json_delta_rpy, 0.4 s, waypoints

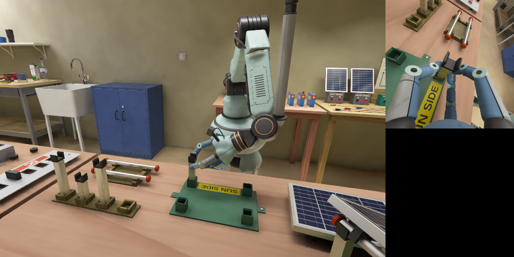R 488 80 87, 33 -77 -55, -94 -34 -8, 13, tips 0 -23 147, 8 7 142, -6 8 142. Base. Camera 1002 410 416, -79 -52 -32, -56 83 1

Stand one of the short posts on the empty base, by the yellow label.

{"arm": {"position": {"x": -0.6, "y": -0.6, "z": -10.5}, "rotation": {"roll": 0.0, "pitch": 0.1, "yaw": 0.0}, "grip": 0.00, "thumb": {"thumb_x": 0.0, "thumb_y": 26.9, "thumb_z": -14.9}, "index": {"index_x": 1.0, "index_y": -15.4, "index_z": -4.4}, "middle": {"middle_x": -1.8, "middle_y": -17.0, "middle_z": -4.2}}, "base": {"forward": 0.1, "left": 0.0, "turn_left": 0.0}}
